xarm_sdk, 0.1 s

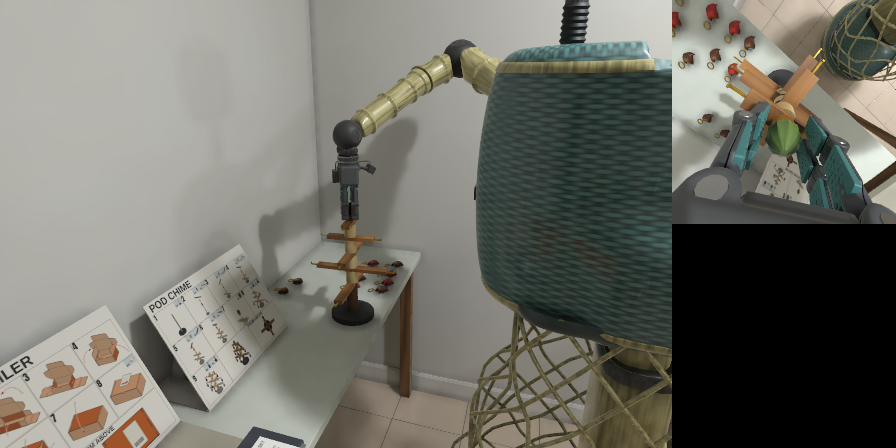R 611 -251 360, -1 2 -100, -45 89 2, 44. Base. Camera 49 1016 803, 41 -85 -33, -91 -42 -4
arm.set_servo_cartesian([610.8, -251.1, 360.0, 178.8, 0.2, -153.1])
arm.set_gripper_position(336)
base.move(0.0, 0.0, 0.0)

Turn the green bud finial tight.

arm.set_servo_cartesian([610.9, -251.8, 359.5, 179.4, 0.3, -136.6])
arm.set_gripper_position(32)
